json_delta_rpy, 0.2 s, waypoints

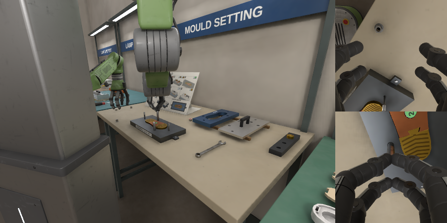R 479 -29 92, 0 0 -100, -63 78 0, 0, tips 19 -5 147, 18 7 147, -18 7 147, -18 -5 147. L 480 200 100, 0 -1 -100, 100 2 0, 70, tips 18 43 147, 18 -43 147, -18 -43 147, -18 43 147. Base. Camera -314 -347 325, 91 29 -29, 29 -96 -3

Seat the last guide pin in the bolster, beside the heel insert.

{"right": {"position": {"x": -0.8, "y": -0.3, "z": -6.4}, "thumb": {"thumb_x": 0.0, "thumb_y": 5.0, "thumb_z": -2.5}, "index": {"index_x": 0.0, "index_y": -8.0, "index_z": -3.5}, "middle": {"middle_x": 0.0, "middle_y": -8.1, "middle_z": -3.5}, "ring": {"ring_x": 0.0, "ring_y": 8.0, "ring_z": -4.0}}, "left": {"position": {"x": 0.1, "y": 0.0, "z": -0.1}, "rotation": {"roll": 0.1, "pitch": 0.0, "yaw": 0.0}, "thumb": {"thumb_x": 0.0, "thumb_y": -0.3, "thumb_z": 0.0}, "index": {"index_x": 0.0, "index_y": -0.5, "index_z": 0.0}, "middle": {"middle_x": 0.0, "middle_y": 0.1, "middle_z": 0.0}, "ring": {"ring_x": 0.0, "ring_y": -0.7, "ring_z": 0.2}}}
